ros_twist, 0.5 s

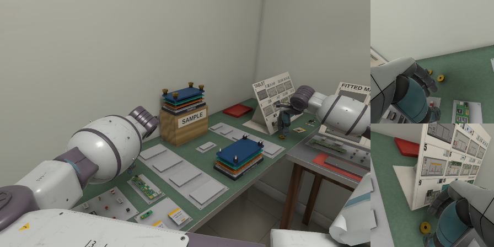R 612 -678 904, -1 0 -100, 64 -77 -1, 44, tips 21 26 153, 33 90 154, 9 90 154. L 833 136 949, 3 -2 -100, -83 -56 -2, 34, tips 21 -31 153, 34 -85 155, 9 -85 154. Base. Camera 151 390 1466, 69 -58 -44, -65 -76 -3

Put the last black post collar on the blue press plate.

right_twist: {linear: {x: 0.000, y: 0.000, z: 0.000}, angular: {x: 0.00, y: 0.00, z: 0.00}}
right_gripper: {position: 0.044}
right_thumb: {thumb_x: 0.000, thumb_y: 0.000, thumb_z: 0.000}
right_index: {index_x: 0.000, index_y: 0.000, index_z: 0.000}
right_middle: {middle_x: 0.000, middle_y: 0.000, middle_z: 0.000}
left_twist: {linear: {x: 0.063, y: 0.231, z: -0.027}, angular: {x: -0.01, y: 0.04, z: 0.45}}
left_gripper: {position: 0.034}
left_thumb: {thumb_x: 0.000, thumb_y: 0.000, thumb_z: 0.000}
left_index: {index_x: 0.000, index_y: 0.000, index_z: 0.000}
left_middle: {middle_x: 0.000, middle_y: 0.000, middle_z: 0.000}
cmd_vel: {linear: {x: 0.000, y: 0.000}, angular: {z: 0.000}}
